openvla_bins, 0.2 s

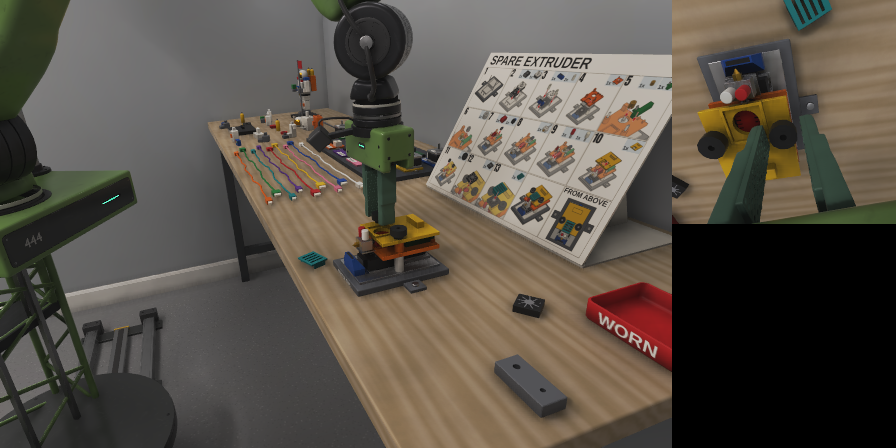R 64 -6 656, 6 92 39, -40 -33 85, 30. Base. Camera 317, -7 -92 -38

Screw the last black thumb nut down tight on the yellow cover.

128 128 128 124 70 104 73 128 128 128
